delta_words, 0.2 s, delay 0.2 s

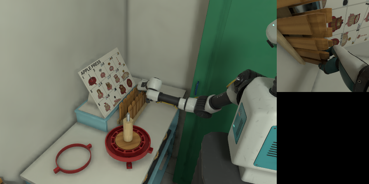R 75 770 1200, 30 71 64, -91 0 41, 7, tips 15 35 124, 24 57 125, 6 57 125, -10 40 63, -20 36 57. Base. Camera 1727, 2 55 84, 100 -3 0

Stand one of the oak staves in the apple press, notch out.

R right 2 up 36 ccw 3 tipright 1 close 7t502520492i498490496m500490495r500500500l500500500 B500500500
